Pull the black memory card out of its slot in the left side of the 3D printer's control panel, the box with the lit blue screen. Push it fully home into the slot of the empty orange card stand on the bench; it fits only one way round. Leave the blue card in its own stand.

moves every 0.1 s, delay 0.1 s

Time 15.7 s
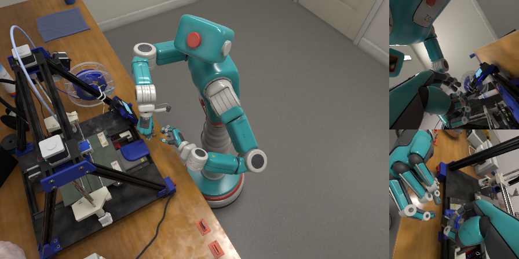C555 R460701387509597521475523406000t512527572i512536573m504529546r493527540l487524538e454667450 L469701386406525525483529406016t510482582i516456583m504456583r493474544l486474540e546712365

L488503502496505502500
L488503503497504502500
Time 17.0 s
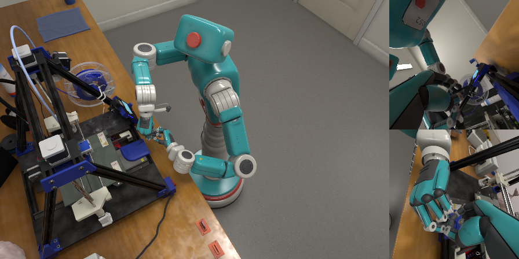C555 R460701387509597521475523406000t512527572i512536573m504529546r493527540l487524538e454667450 L462703387407523530475523406000t511472581i514463581m503462581r493474544l486474540e539711361

Lt501490496i500508496m500506498
Lt501487494m501507497
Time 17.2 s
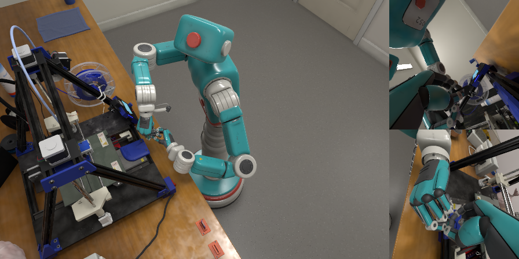C555 R460701387509597521475523406000t512527572i512536573m504529546r493527540l487524538e454667450 L462703387407523530475523406000t511472581i514464581m503464581r493474544l486474540e539711361

Lt502483492m501508496
Lt502481490m500508495
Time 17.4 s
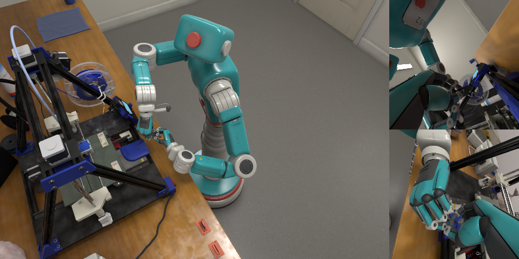C555 R460701387509597521475523406000t512527572i512536573m504529546r493527540l487524538e454667450 L462703387407523530475523406000t511472581i515464580m504464581r493474544l486474540e539711361

Lt501481489
Lt501480488
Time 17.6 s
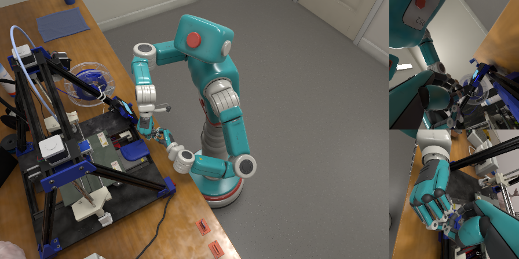C555 R460701387509597521475523406000t512528571i512536573m504529546r493527540l487524538e454667450 L462703387407523530475523406000t511471581i515463581m501465581r493474544l486474540e539711361

hold
hold
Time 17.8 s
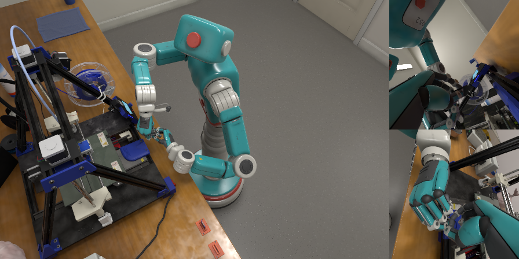C555 R460701387509597521475523406000t512528571i512536573m504529546r493527540l487524538e455667450 L462703387407523530475523406000t511470581i515463581m501465581r493474544l486474540e539711361

Rt500505497i501494497
Rt501500500i500499500
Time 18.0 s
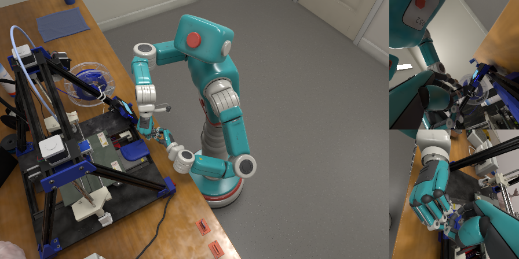C555 R460701387509597521475523406000t512527571i512536573m504529546r493527540l487524538e455667450 L462703387407523530475523406000t511470581i515463581m501464581r493474544l486474540e539711361

Rt500498500i500502500
Rt500495501i500504500
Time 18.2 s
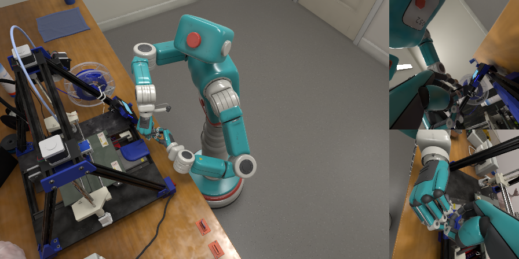C555 R460701387509597521475523406000t512527571i512538573m504529546r493527540l487524538e455667450 L462703387407523530475523406000t511470581i515462581m501465581r493474544l486474540e539711361

R501500502i500504499
Rt500495501
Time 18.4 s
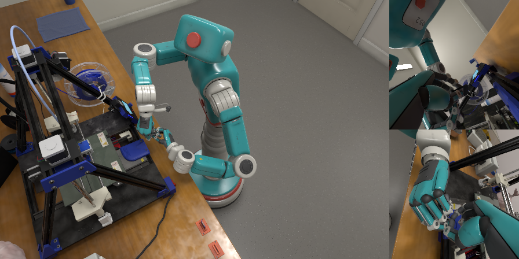C555 R460701387509597521475523406000t512526571i512540573m504529546r493527540l487524538e454667450 L462703387407523530475523406000t511470581i515462581m501464581r493474544l486474540e539711361

Rt500495501 L500499501
Rt500494501
Rt500494502
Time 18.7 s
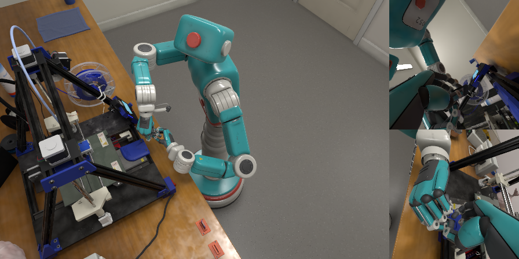C555 R460701387509597521475523406000t512525570i512541572m504529546r493527540l487524538e454667450 L462703387407523530475523406000t511470581i515462581m501464581r493474544l486474540e538711361

Rt500494502
R501498502
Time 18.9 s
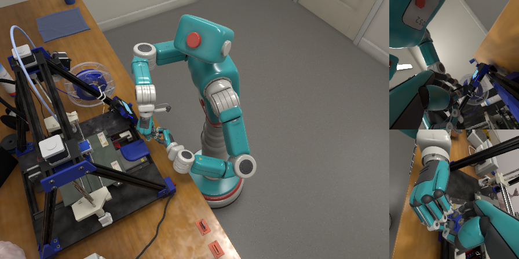C555 R460701387509597521475523406001t512524570i512541572m504529546r493527540l487524538e454667450 L462703387407523530475523406000t511470580i515462581m501464581r493474544l486474540e538711361

R501494501t500494502
R500487502t500495502e503490499 L502499500500499500500
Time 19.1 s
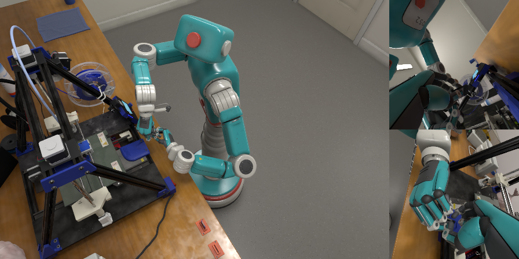C555 R460700387509597521475523406005t512520571i512541572m504529546r493527540l487524538e455667449 L462703387407523530475523406000t511470580i515462581m501464581r493474544l486474540e538711361

R499479505t500498501e504482502 L505500498501497499500t498496498
R498474513t500502500m500500502r500500501l500501500e500485510 L509500493501494498500t498496499m502507496
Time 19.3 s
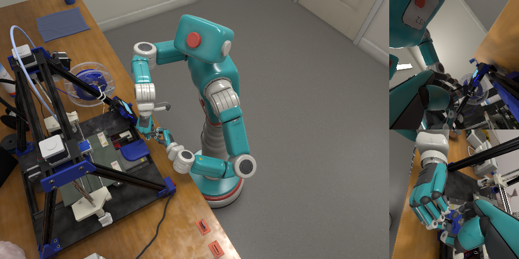C555 R460697387509597521475523406007t512518572i512541572m504529546r493527540l487524538e455662450 L462703386407523529476523406000t511470581i515462581m501465581r493474544l486474540e540711361

R497475523i499501501l499501501e495490517 L512500488502490496500t498494498
R497480527m500500502r500500502e494491521 L516500482503486494500t499489496
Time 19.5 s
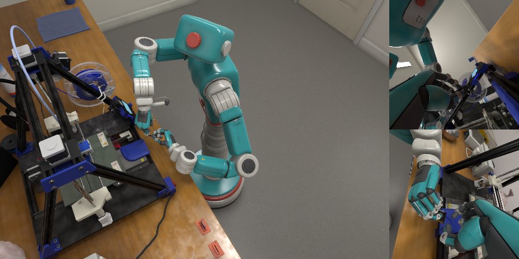C555 R459691390509597521475523406006t512519572i512541572m504529547r493527541l487524538e454660454 L464703384406525524482525405000t510474582i515465580m501467579r493474544l486474540e544711363

R498485525t499500500l500501501 L521500476503481493500t499487496i499504498
R499490520m500500501 L524499471503477492500
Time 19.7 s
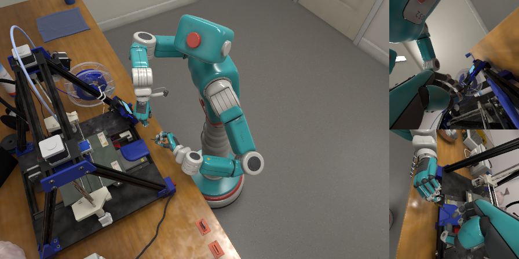C555 R459687396509597521475522406005t512520572i511542573m504529548r493526542l486525539e453658459 L468704379405529514495527404000t510474582i515465580m501467579r493474544l486474540e550710365

R499495513r500500501 L526498467504475491500
R500497507 L526498465505474491500
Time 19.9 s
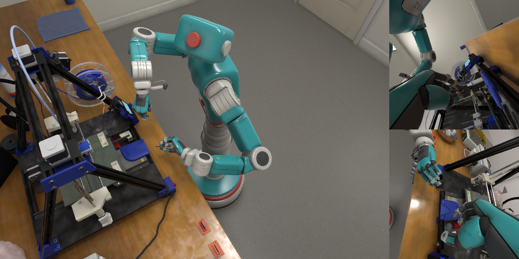C555 R458686400509597521475522406006t511520572i511542573m504528548r493527543l486525539e453658462 L473704372407535497514530405000t510473582i515464580m501467580r493474544l486474540e557709370

R500499504 L525499463505474491500
L524498463504474491500
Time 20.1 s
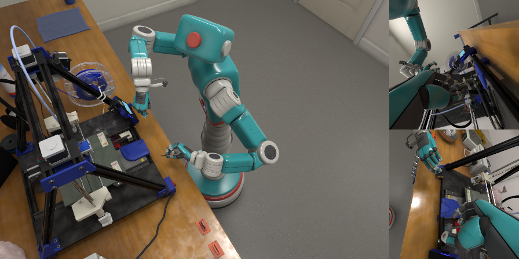C555 R458685401509597521475523406006t511520572i511542573m504528549r493527543l486525539e453658462 L480704361413544477539532414000t510473582i515464580m501467580r493474544l486474540e562707373

L523498463504474490500
L523498463504474490500
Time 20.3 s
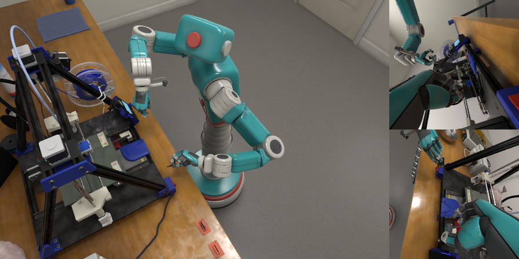C555 R458685401509597521475523406006t511520572i511542573m504528549r493527543l486525539e453658462 L485704352423551462557530424000t510473582i515464580m501467580r493474544l486474540e565703375

L522499463504474491500e507490502
L522499463504474491500e501496499
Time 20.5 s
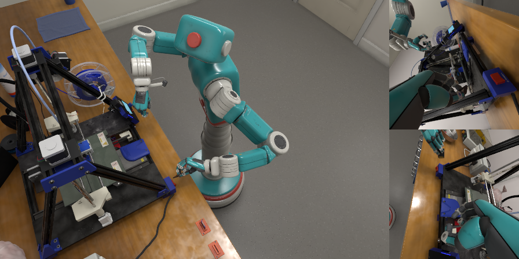C555 R458685401509597521475523406006t511520572i511542573m504528549r493527543l486525539e453658462 L489704345432556453570528434000t510473582i515464580m501467580r493474544l486474540e567701376

L522500463505473491500e498498496
L521501462505473490500e496498492
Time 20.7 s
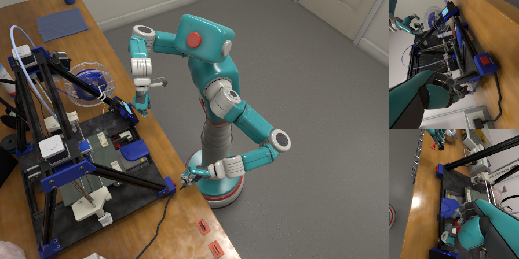C555 R458685401509597521475523406006t511520572i511542573m504528549r493527543l486525539e453658462 L493704336447562443583525450000t510473582i515464580m501467580r493474544l486474540e567701375

L520502462504473490500e495495488
L520503462504473491500e493495486
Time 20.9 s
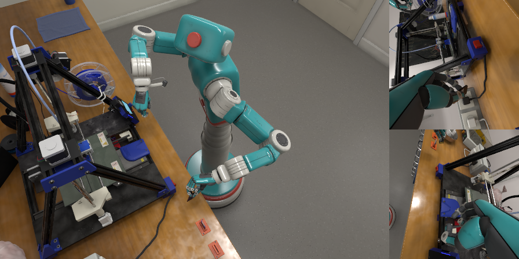C555 R458685401509597521475523406006t511520572i511542573m504528549r493527543l486525539e453658462 L499705325469569435595518474000t510473582i515464580m501467580r493474544l486474540e566700373

L520504462505474491500e489497484
L519506463505475491500
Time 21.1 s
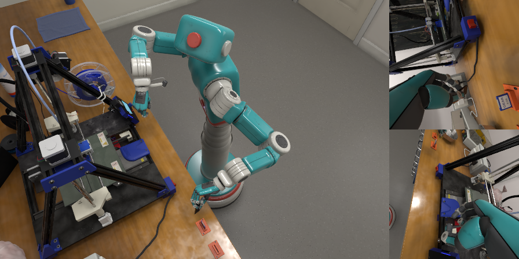C555 R458685401509597521475523406006t511520572i511542573m504528549r493527543l486525539e453658462 L503706319482572433598514488000t510473582i515464580m501467580r493474544l486474540e564699370

L518510466504476491500
L516512471503478491500
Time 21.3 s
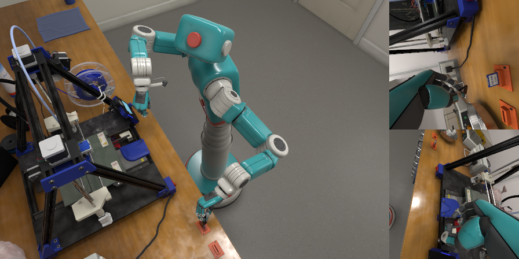C555 R458685401509597521475523406006t511520572i511542573m504528549r493527543l486525539e453658462 L507708310500575434599507507000t510473582i515464580m501467580r493474544l486474540e561697366

L513514476503481493500
L509516482502485494500
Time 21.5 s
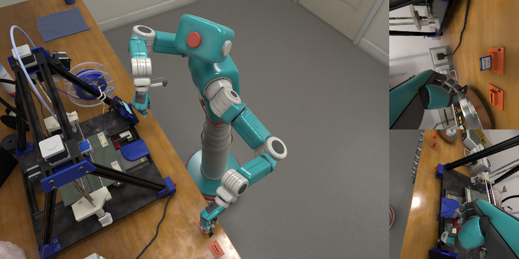C555 R458685401509597521475523406006t511520572i511542573m504528549r493527543l486525539e453658462 L511712303517576438596499526000t510473582i515464580m501467580r493474544l486474540e559696364

L506517488501489496500
L504515493501493497500
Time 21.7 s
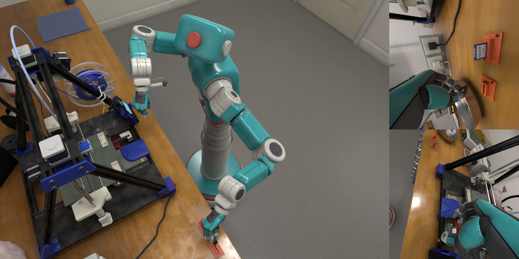C555 R458685401509597521475523406006t511520572i511542573m504528549r493527543l486525539e453658462 L512715300524576440594496533000t510473582i515464580m501467580r493474544l486474540e558696362

L502511498501496499500
L501506501
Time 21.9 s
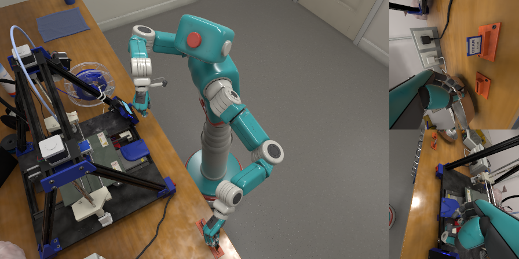C555 R458685401509597521475523406006t511520572i511542573m504528549r493527543l486525539e453658462 L513718299528576442592494538000t510473582i515464580m501467580r493474544l486474540e557696362

L500501502500500500500
hold
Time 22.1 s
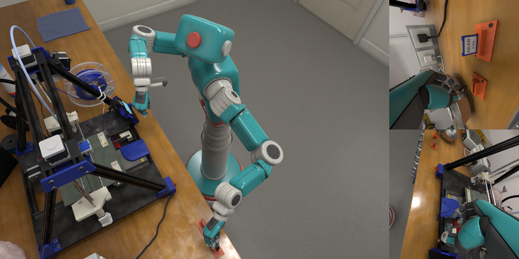C555 R458685401509597521475523406006t511520572i511542573m504528549r493527543l486525539e453658462 L513719299529577442592494538000t510473582i515464580m501467580r493474544l486474540e557696362

hold
L501499501
hold
Ll501502500
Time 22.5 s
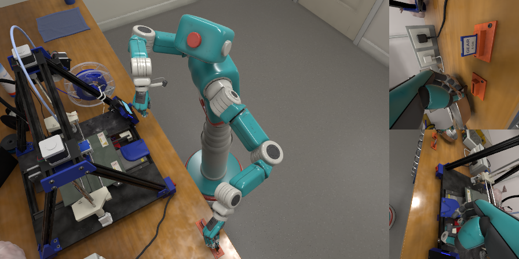C555 R458685401509597521475523406006t511520572i511542573m504528549r493527543l486525539e453658462 L513719299529577442592494538000t510473582i515464580m501467580r493474544l486475540e557696362

hold
Lm502506497l501502500
hold
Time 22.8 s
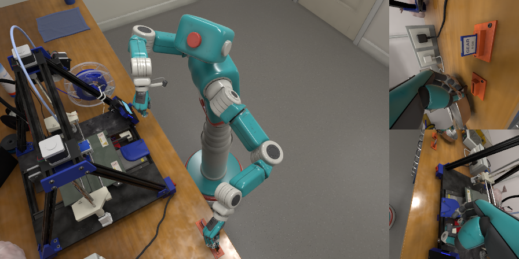C555 R458685401509597521475523406006t511520572i511542573m504528549r493527543l486525539e453658462 L513719299529577442592494538000t511473582i515464580m502466580r493474544l487476540e557696362

Lm501506496
hold
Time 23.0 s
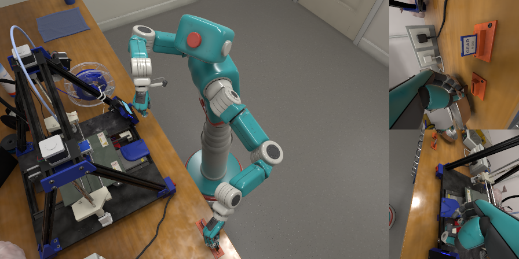C555 R458685401509597521475523406006t511520572i511542573m504528549r493527543l486525539e453658462 L513719299529577442592494538000t511473583i515464580m502466580r493474544l487477540e557696362

hold
hold
